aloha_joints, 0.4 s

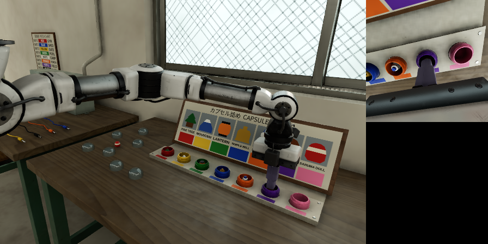R joints 1 91 97 73 -92 -83 -75, 738 -376 43, 1 -1 -100, 2 -100 1, 0. Torso joints 642. Base. Camera 137 -526 416, 75 58 -33, 62 -79 2
[0.017, 1.583, 1.688, 1.268, -1.610, -1.452, -1.306, 0.00, 0.642, 0.000, 0.000, 0.000]

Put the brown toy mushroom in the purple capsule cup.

[0.017, 1.605, 1.673, 1.264, -1.628, -1.475, -1.300, 0.00, 0.642, 0.000, 0.000, 0.000]
